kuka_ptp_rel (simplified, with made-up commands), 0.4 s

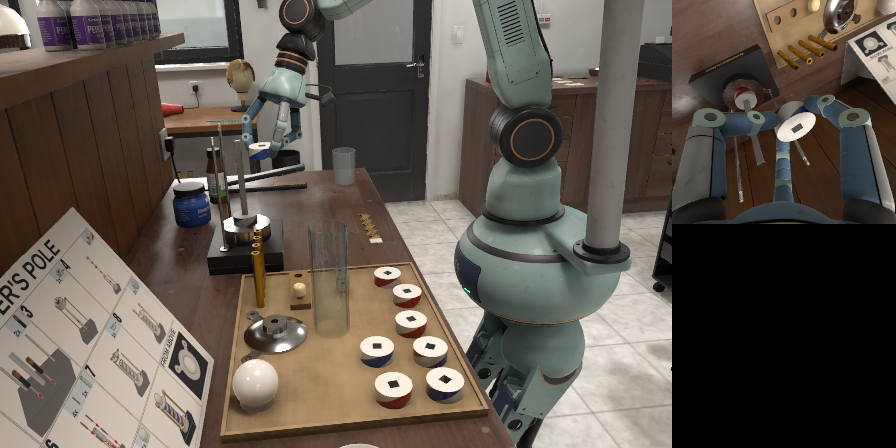R joints 9 6 108 28 47 -66, 495 5 250, 33 28 -90, 69 58 43, 41, tips 0 -16 133, 31 16 148, -30 16 148. Torso joints 314. Base. Camera 454 982 494, -8 -92 -39, -99 10 -3

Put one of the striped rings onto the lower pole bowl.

PTP_REL {A1 5.78, A2 4.08, A3 -13.22, A4 -2.39, A5 8.25, A6 5.19}
GRIP(26.0)
